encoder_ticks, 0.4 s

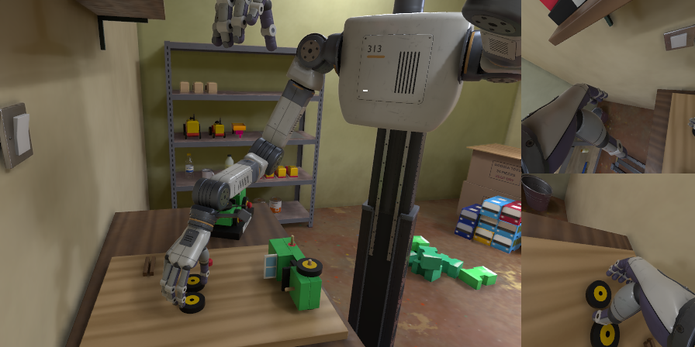R joints 8 22 -13 86 21 -53 5, 549 -273 863, 0 1 -100, 99 12 0, 74, tips 15 2 125, 21 92 125, 4 92 126, -13 92 121, -27 90 109. L joints 101 1 -71 70 59 -97 63, 620 -80 1386, 0 0 -100, -100 0 0, 96, tips 15 12 123, 21 -106 124, 4 -106 125, -13 -107 122, -28 -104 102. Torso joints 890. Base. Camera 1033 210 1351, -80 -51 -30, -55 84 3
2136,2304,1902,3031,2288,1451,2102,74,15,2,125,21,92,125,4,92,126,-13,92,121,-27,90,109,3197,2055,1241,2839,2719,946,2761,96,15,12,123,21,-106,124,4,-106,125,-13,-107,122,-28,-104,102,890,0,0,2048

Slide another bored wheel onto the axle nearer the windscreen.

2134,2302,1900,3027,2281,1457,2102,74,15,2,125,21,92,125,4,92,126,-13,92,121,-28,93,108,3197,2055,1242,2839,2719,946,2761,96,15,12,123,21,-106,124,4,-106,125,-13,-107,122,-28,-104,102,890,0,0,2048
